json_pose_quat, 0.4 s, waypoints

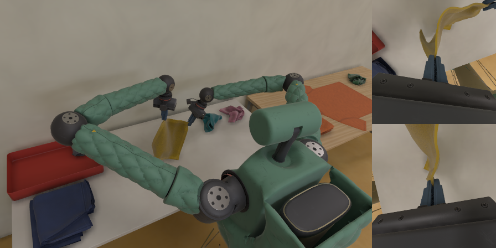R 695 -35 1032, 0 47 -89, 100 0 0, 3. L 662 151 1161, 0 0 -100, -63 -77 0, 2. Base. Camera -257 600 1990, 64 -41 -65, -48 -88 9
{"right": {"position": [0.695, -0.035, 1.032], "rotation": [0.169, -0.685, -0.688, -0.170], "gripper": 0.003}, "left": {"position": [0.662, 0.151, 1.161], "rotation": [0.001, -0.942, 0.336, 0.000], "gripper": 0.002}, "base": [0.000, 0.000, 0.000]}

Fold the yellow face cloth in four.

{"right": {"position": [0.673, -0.045, 1.061], "rotation": [0.103, -0.699, -0.700, -0.101], "gripper": 0.001}, "left": {"position": [0.652, 0.165, 1.145], "rotation": [0.000, -0.884, 0.467, 0.001]}}
